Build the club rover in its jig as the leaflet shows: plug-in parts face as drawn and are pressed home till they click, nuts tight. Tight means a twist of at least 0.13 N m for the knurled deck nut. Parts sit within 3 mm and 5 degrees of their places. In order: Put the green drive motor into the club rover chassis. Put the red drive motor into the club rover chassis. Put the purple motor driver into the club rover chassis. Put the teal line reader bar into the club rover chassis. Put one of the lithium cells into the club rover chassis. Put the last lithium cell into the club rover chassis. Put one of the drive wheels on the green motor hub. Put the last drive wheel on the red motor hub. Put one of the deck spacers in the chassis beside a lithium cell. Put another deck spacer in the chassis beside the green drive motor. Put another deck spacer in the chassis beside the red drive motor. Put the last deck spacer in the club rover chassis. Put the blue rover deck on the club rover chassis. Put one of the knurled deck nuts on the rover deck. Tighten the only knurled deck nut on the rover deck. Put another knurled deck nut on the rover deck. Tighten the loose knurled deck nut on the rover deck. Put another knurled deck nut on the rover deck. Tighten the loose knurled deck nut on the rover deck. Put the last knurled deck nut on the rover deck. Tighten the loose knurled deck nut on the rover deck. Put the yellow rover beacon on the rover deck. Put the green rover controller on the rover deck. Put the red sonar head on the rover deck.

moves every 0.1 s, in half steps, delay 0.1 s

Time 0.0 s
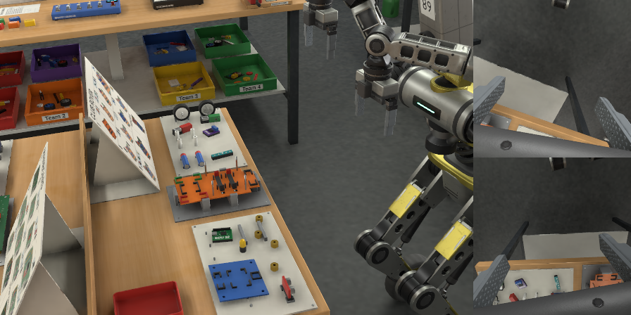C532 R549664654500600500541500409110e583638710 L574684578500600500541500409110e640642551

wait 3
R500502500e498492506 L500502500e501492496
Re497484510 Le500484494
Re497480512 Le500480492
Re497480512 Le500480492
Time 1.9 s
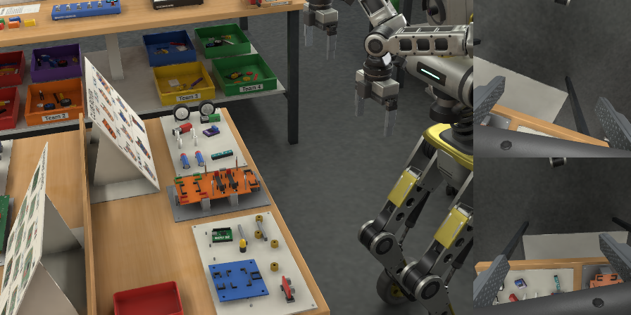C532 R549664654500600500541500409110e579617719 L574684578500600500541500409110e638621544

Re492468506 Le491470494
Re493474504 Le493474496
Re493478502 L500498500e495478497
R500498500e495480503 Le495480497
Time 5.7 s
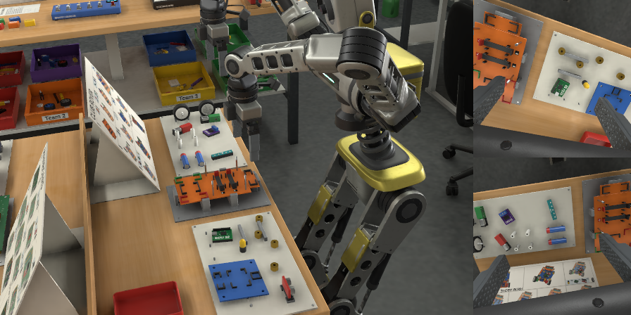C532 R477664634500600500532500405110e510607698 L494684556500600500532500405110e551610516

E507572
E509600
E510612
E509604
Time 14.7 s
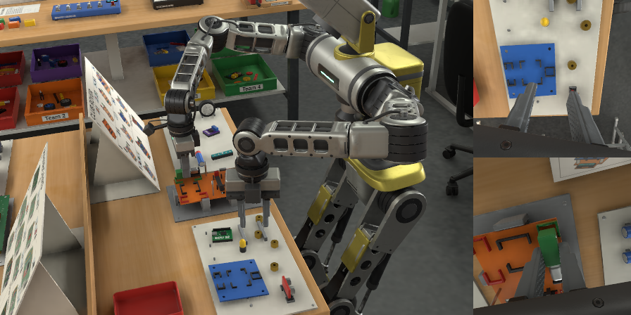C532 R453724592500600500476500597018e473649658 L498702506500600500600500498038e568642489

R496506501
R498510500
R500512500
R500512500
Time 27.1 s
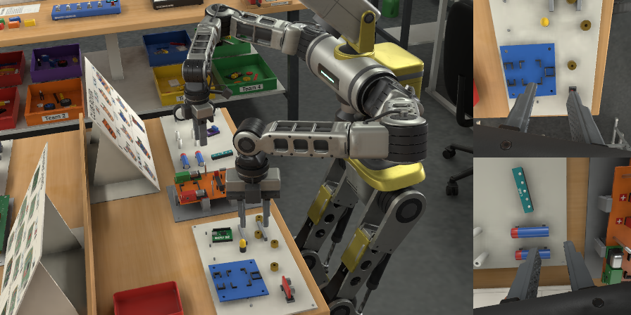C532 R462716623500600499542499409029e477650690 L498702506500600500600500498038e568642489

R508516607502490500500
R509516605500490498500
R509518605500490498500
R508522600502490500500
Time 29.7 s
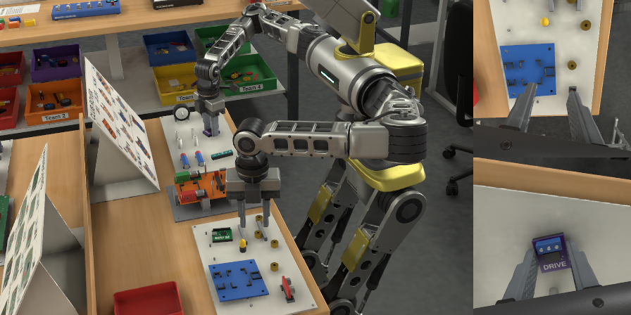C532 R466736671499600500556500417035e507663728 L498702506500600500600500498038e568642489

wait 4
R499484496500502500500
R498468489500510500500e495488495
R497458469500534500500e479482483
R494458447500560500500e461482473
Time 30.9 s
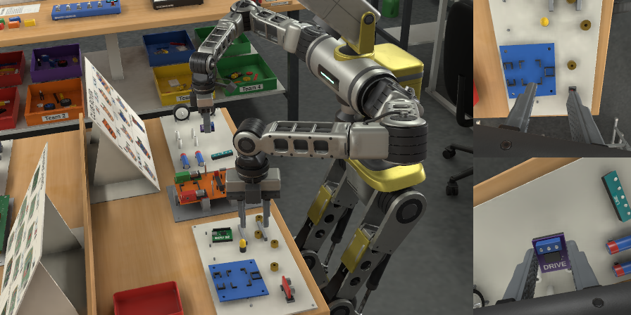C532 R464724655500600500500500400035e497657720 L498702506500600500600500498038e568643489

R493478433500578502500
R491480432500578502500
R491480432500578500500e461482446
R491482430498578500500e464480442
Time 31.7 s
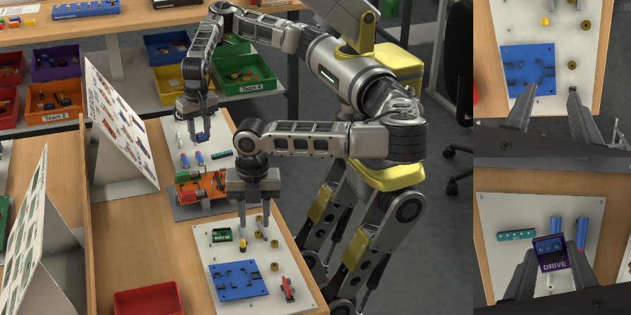C532 R461716626500600500409500458035e480650696 L498702506500600500600500498038e568642489

R492486435500576502500
R492488435500574502500
R492490435498574500500
R492492435498572500500e490486436
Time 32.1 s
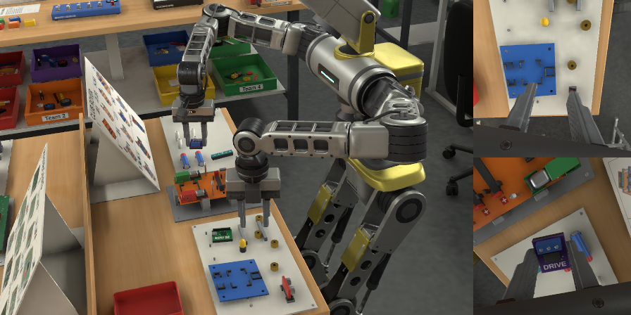C532 R459713612500600500401500512035e476648683 L498702506500600500600500498038e568642489

R492494437500572500500
R492496439500570502500
R494502439500568502500
R493506441500566500500
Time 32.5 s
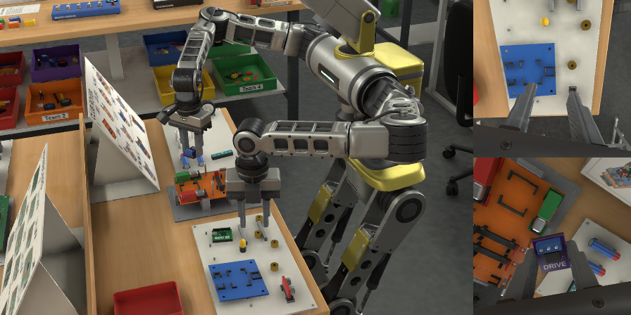C532 R458712598500600500420500560035e474646669 L498702506500600500600500498038e568642489

R493512441500566500500
R493520443500564500500
R494534447500560502500
R496548456500552502500
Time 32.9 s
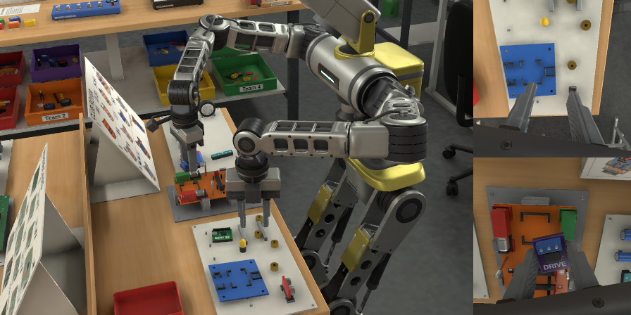C532 R456715587501600501452500587035e474647656 L498702506500600500600500498038e568642489

R496550472500532502500
R497540487498514500500
R499522496498504500500
R500508500500502500500
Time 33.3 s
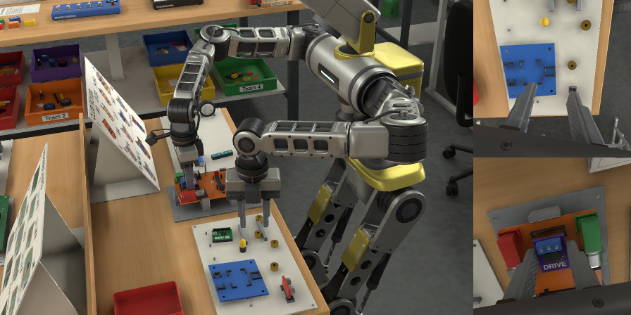C532 R455725581500600500476500597035e474652648 L498702506500600500600500498038e568642489

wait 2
R500500500
R500502500
R500508500
R500512500
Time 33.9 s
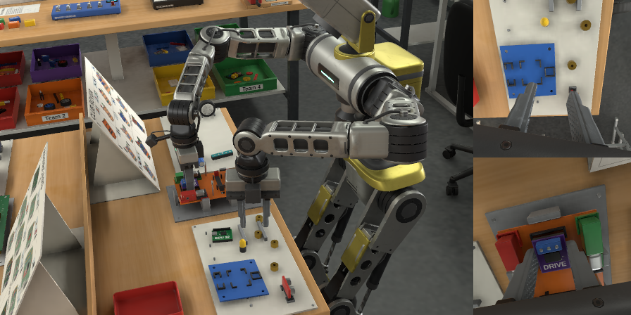C532 R455726581500600500477500597035e474653648 L498702506500600500600500498038e568642489

R500512500
R500512500
R500508500
hold
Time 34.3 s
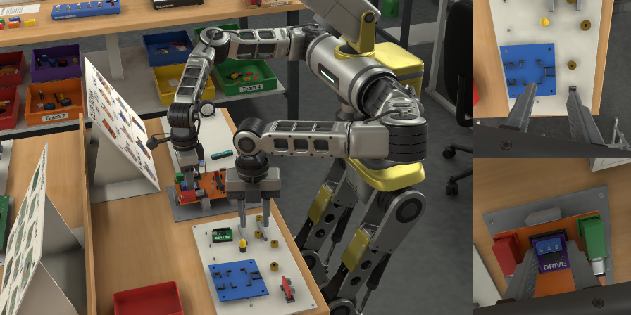C532 R455728581500600500477500597035e474654648 L498702506500600500600500498038e568642489

hold
R500516500
R500524500
R500526500
R502522500
R502516500
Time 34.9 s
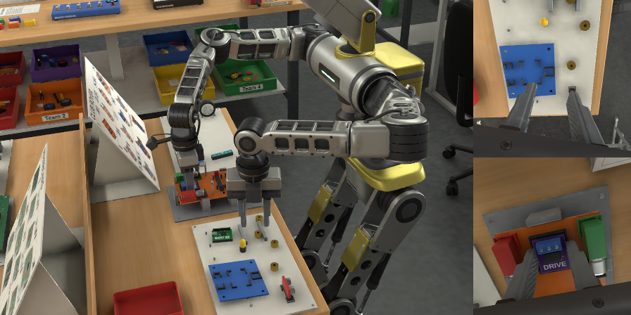C532 R455728581500600500477500597035e474655648 L498702506500600500600500498038e568642489

R502508500
R500506500
hold
hold
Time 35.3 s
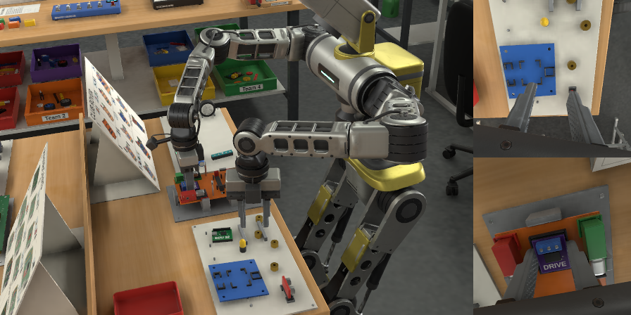C532 R455728581500600500477500597035e474654648 L498702506500600500600500498038e568642489

hold
R502506500500500500511
hold
R500504500
hold
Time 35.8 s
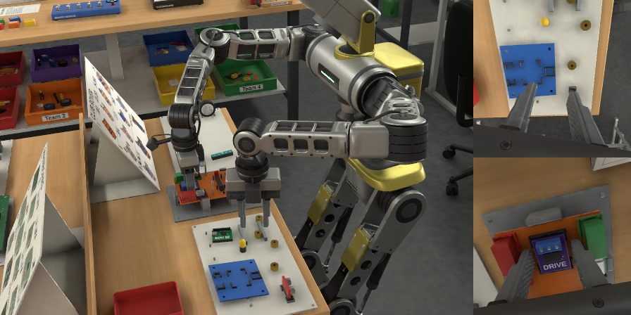C532 R456728581500600500477500597046e474655648 L498702506500600500600500498038e568642489

R500500500
R500488500
R500470502
R501442504e504462509
R505426513500498500500
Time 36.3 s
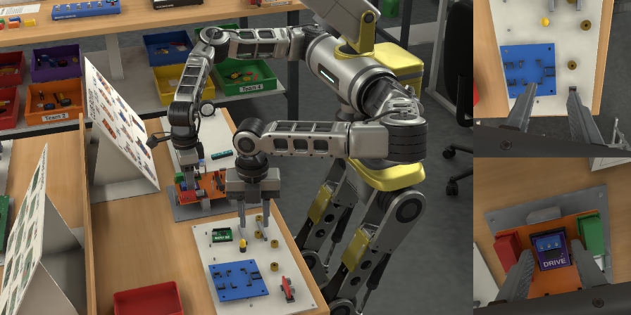C532 R456726581500600500477500597046e474653648 L498702506500600500600500498038e568642489

R515432540500496500500
R526450567500494500500
R531474587500492500500
R536492594500492500500
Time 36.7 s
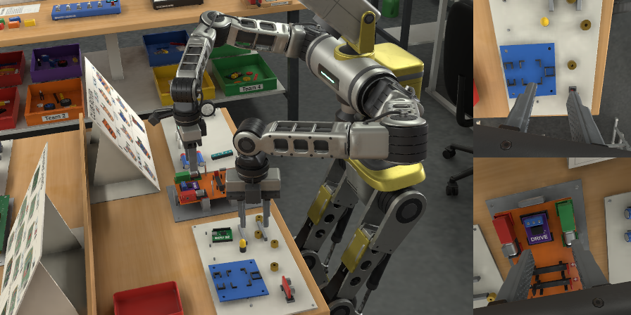C532 R459712589500600500474500597046e474644658 L498702506500600500600500498038e568642489

R535508596502492498500
R536518594502492499484
R534524592500492498500
R535526588500492498500
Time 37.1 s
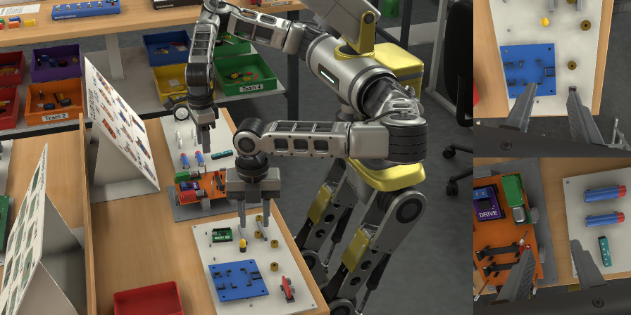C532 R466712609499600500468500595030e476642679 L498702506500600500600500498038e568642489

R532532583500494500500
R530540577502494500500e523516569
R524550565502494499500e520520556
R519554552e515524540
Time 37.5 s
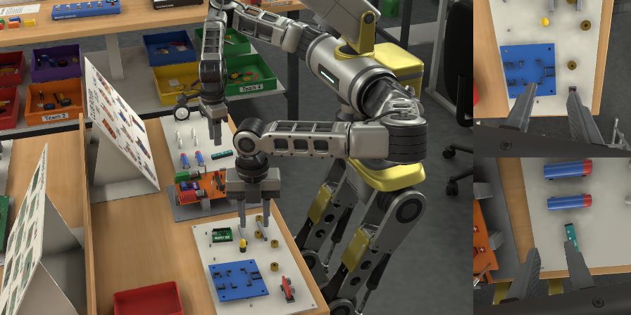C532 R473719627499600500463500593030e481645696 L498702506500600500600500498038e568642489

R513550532500498500500
R507538514500498500500
R501520504
hold
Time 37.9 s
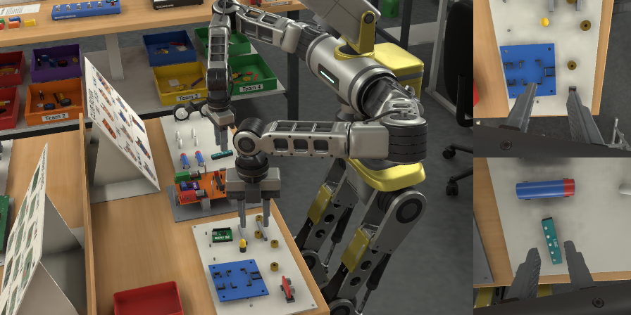C532 R476729634500600500461500592030e483650702 L498702506500600500600500498038e568642489

hold
hold
R499512498
R499524498
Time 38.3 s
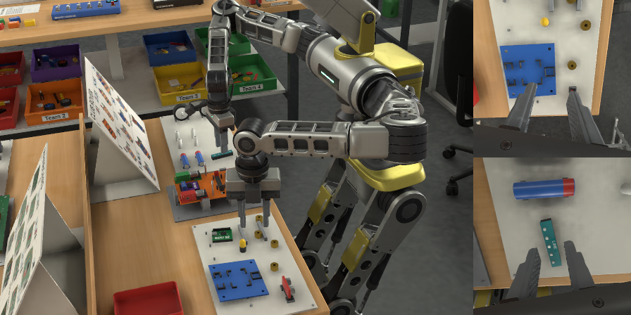C532 R476730634500600500461500592030e483650702 L498702506500600500600500498038e568642489

R500530500
R500524500
R500514500
hold
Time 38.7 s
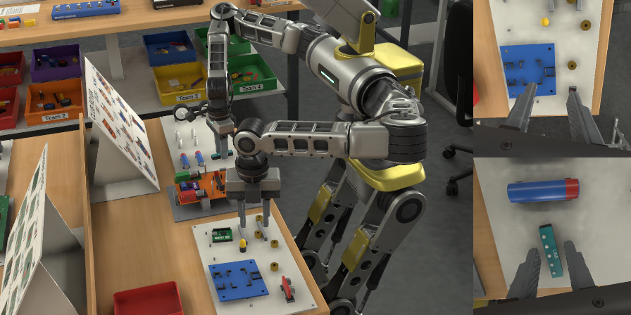C532 R476735634500600500461500592030e482653700 L498702506500600500600500498038e568642489

hold
R500500500500500500470
hold
hold
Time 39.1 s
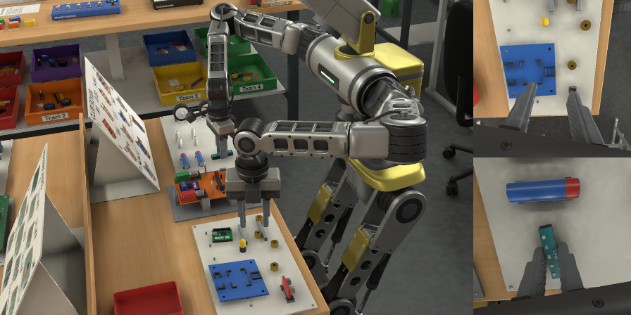C532 R476736634500600500461500592013e481653700 L498702506500600500600500498038e568642489

hold
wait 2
R500482500
R500462498
R504432491500492500500
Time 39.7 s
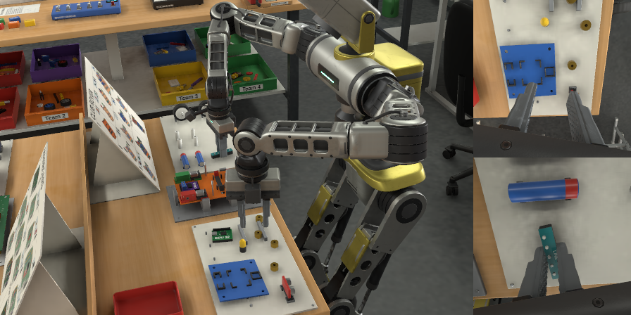C532 R476734634500600500461500592013e482653701 L498702506500600500600500498038e568642489

R508412481500482500500e507456496
R520412457500460500500e496452472
R531428435500440500500e484458445
R536454422502428499500e474470424
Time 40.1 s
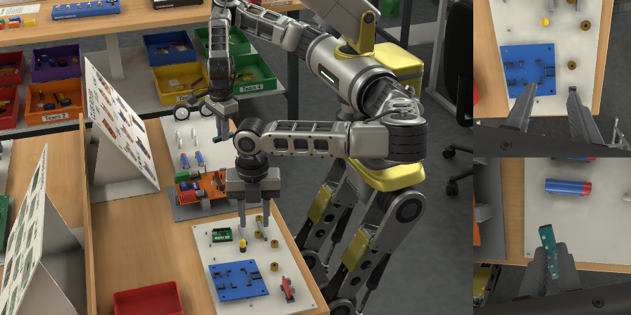C532 R479717628499600500443500582013e483645699 L498702506500600500600500498038e568642489

R540476417500424498500e474480418
R540494417498422500500
R540502417498422500500
R539510419500424500500
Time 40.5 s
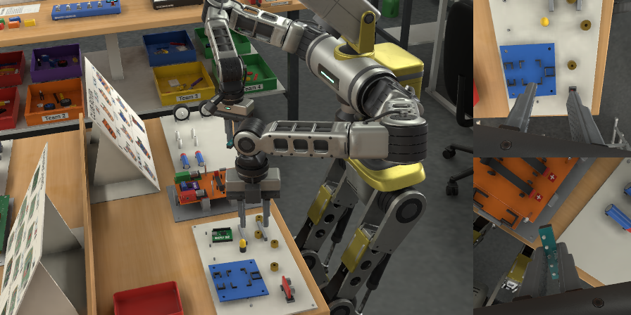C532 R487712610500600500408500538013e477640682 L498702506500600500600500498038e568642489

R538520423500428500500
R533536430498436500500
R528548441498446500500
R517550463498464500500
